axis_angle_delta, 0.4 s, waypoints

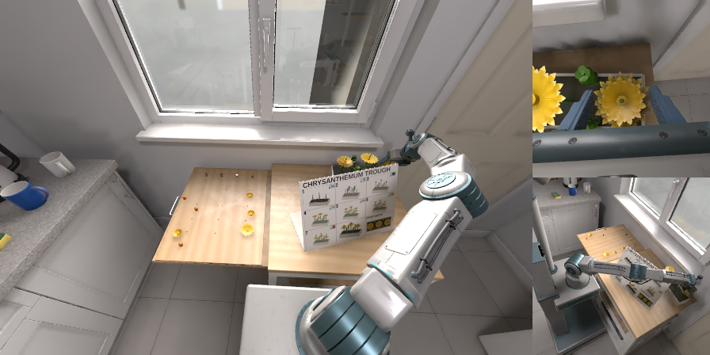R 737 -417 156, 52 -1 -85, 0 -100 1, 71. Base. Head 3 46. Camera 4 154 768, 70 3 -72, 5 -100 0

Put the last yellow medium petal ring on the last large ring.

position: -0.1 0.0 2.2; rotation: 0.35 0.00 0.94 0.1
base: 0.0 0.0 0.0
